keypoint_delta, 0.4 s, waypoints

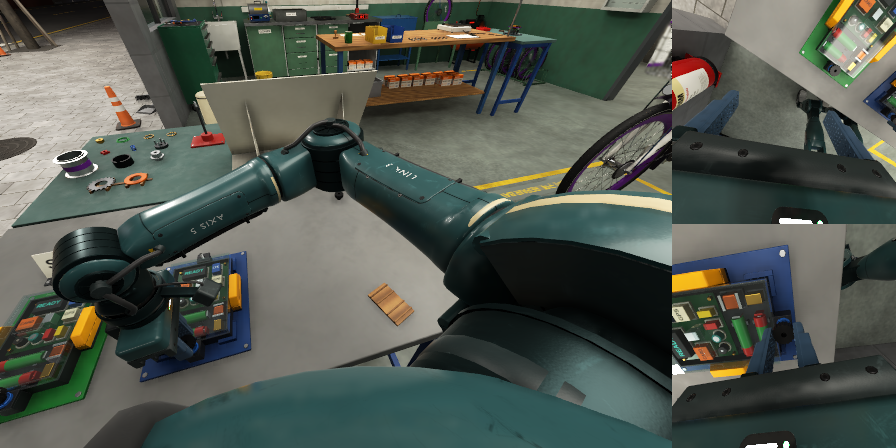R -246 418 157, 1 100 0, 37 0 -93, 25. L -568 242 -16, 0 100 0, 80 0 60, 110. Base. Head -37 44. Camera 480, 0 69 72, 100 0 0

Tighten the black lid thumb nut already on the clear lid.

R500500501515500477485500520 L500500500 B500500500
